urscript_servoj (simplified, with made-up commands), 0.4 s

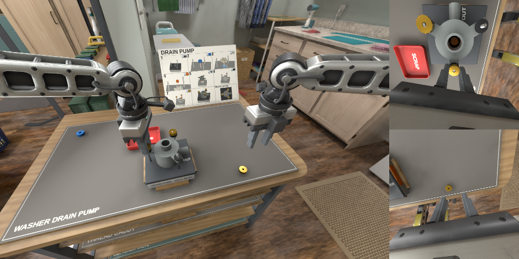R joints 109 61 -111 117 -83 82 -130, 389 -253 142, 0 0 -100, 8 -100 0, 36. L joints 106 24 -112 96 -76 74 149, 445 76 127, 0 0 -100, -99 15 0, 23. Torso joints 366. Base. Camera 122 -15 466, 73 -13 -67, -18 -98 0
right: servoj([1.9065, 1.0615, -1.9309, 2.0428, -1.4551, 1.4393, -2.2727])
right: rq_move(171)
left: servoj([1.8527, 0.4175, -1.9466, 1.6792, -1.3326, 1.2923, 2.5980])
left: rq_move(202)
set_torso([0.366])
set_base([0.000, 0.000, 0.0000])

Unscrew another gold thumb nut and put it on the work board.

left: servoj([1.8365, 0.4226, -1.9255, 1.6788, -1.3471, 1.3081, 2.3586])
left: rq_move(178)
